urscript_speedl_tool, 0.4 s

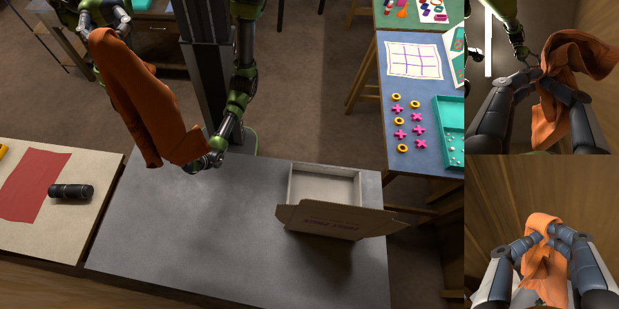R -259 312 418, 36 3 -93, -93 0 -36, 0, tips 0 -5 141, 12 9 145, -12 7 144. L -245 661 405, -33 -94 7, -21 0 -98, 0, tips 0 4 141, 12 -6 144, -12 -6 144. Base. Camera 1943, -8 88 47, 100 9 0

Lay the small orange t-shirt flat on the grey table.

speedl(in_tool([-0.019, 0.044, 0.023, 0.00, 0.00, 0.00]), a=5) # right
rq_move(255) # right
set_thumb([0.000, 0.000, 0.000]) # right
set_index([0.000, 0.000, 0.000]) # right
set_middle([0.000, 0.000, 0.000]) # right
speedl(in_tool([0.009, 0.024, 0.018, -0.14, 0.03, -0.05]), a=5) # left
rq_move(255) # left
set_thumb([0.000, 0.000, 0.000]) # left
set_index([0.000, 0.000, 0.000]) # left
set_middle([0.000, 0.000, 0.000]) # left
set_base([0.000, 0.000, 0.000])
